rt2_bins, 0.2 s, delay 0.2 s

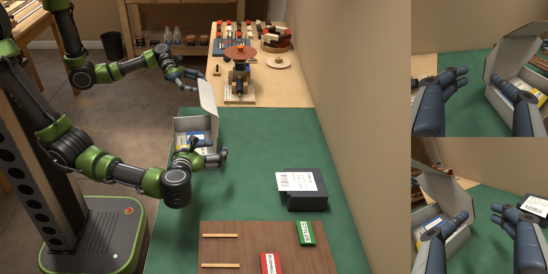R 643 -205 165, 63 74 -24, 76 -65 1, 39, tips 0 -28 145, 12 28 146, -12 27 147. L 566 161 165, 86 -45 -24, -46 -89 0, 38, tips 0 27 145, 12 -28 146, -12 -28 146. Base. Camera 673 -935 813, -6 77 -64, 100 6 -3

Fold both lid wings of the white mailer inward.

0 128 136 128 128 128 130 205 128 130 128 128 126 128 128 126 128 134 119 128 128 128 127 199 128 125 128 128 130 128 128 130 128 128 128 128
